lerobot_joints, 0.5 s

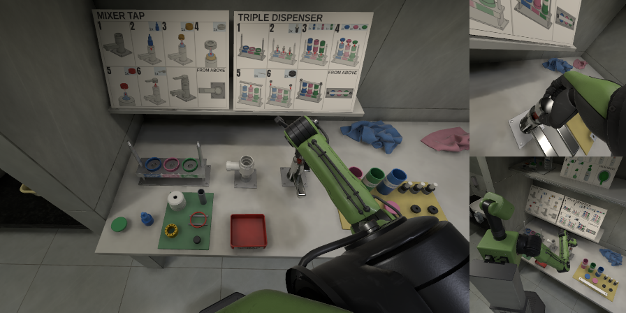R joints 6 36 101 -95 84, 458 -454 167, 11 1 -99, 14 -99 0, 33, tips 15 23 124, 24 72 125, 6 70 125, -10 41 59. Torso joints 880. Base. Head -25 53. Camera 117 -32 787, 55 -25 -80, -42 -91 0
{"j1.pos": 5.7, "j2.pos": 36.0, "j3.pos": 100.6, "j4.pos": -95.4, "j5.pos": 83.8, "grip.pos": 34, "thumb_x.pos": 14.7, "thumb_y.pos": 23.1, "thumb_z.pos": 124.1, "index_x.pos": 23.9, "index_y.pos": 71.7, "index_z.pos": 125.2, "middle_x.pos": 5.5, "middle_y.pos": 70.4, "middle_z.pos": 124.6, "ring_x.pos": -10.1, "ring_y.pos": 40.8, "ring_z.pos": 58.9, "t1.pos": 879.8, "forward.pos": 0.0, "left.pos": 0.0, "turn_left.pos": 0.0, "pan.pos": -25.0, "tilt.pos": 53.0}

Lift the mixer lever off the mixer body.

{"j1.pos": 6.1, "j2.pos": 36.0, "j3.pos": 101.3, "j4.pos": -96.7, "j5.pos": 83.8, "grip.pos": 20, "thumb_x.pos": 17.1, "thumb_y.pos": 48.0, "thumb_z.pos": 116.3, "index_x.pos": 22.4, "index_y.pos": 57.6, "index_z.pos": 121.2, "middle_x.pos": 5.4, "middle_y.pos": 59.6, "middle_z.pos": 120.9, "ring_x.pos": -10.1, "ring_y.pos": 42.7, "ring_z.pos": 55.5, "t1.pos": 879.8, "forward.pos": 0.0, "left.pos": 0.0, "turn_left.pos": 0.0, "pan.pos": -24.9, "tilt.pos": 52.9}
